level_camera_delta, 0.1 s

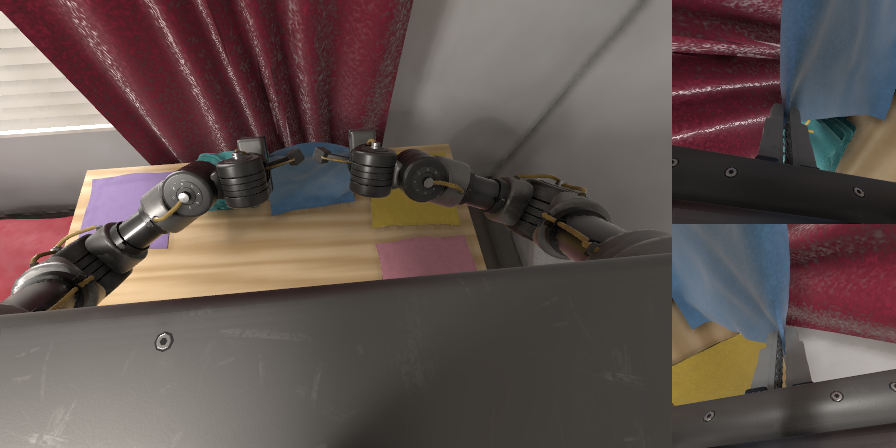R 46 552 430, -7 67 74, -7 -74 67, 5. L -164 552 411, -7 68 73, 7 74 -67, 4. Base. Camera 1616, 0 91 40, 100 0 0

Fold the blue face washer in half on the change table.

R499474505508500501501 L500474505508500501496 B500500500
